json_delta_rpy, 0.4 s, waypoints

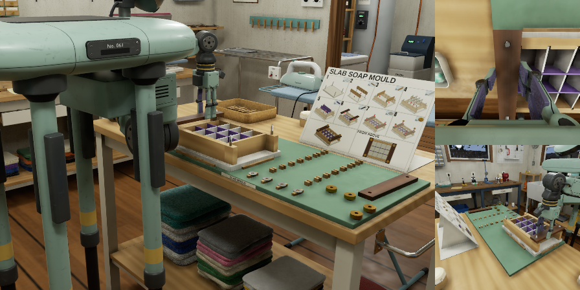R 637 198 959, 1 1 -100, -10 -100 -1, 43. Base. Camera -531 -917 1354, 71 64 -31, 67 -74 1

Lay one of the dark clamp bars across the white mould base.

{"arm": {"position": {"x": 0.1, "y": 0.1, "z": -3.7}, "rotation": {"roll": -0.4, "pitch": -0.1, "yaw": 0.0}, "grip": 0.27}, "base": {"forward": -0.1, "left": -0.1, "turn_left": 0.0}}
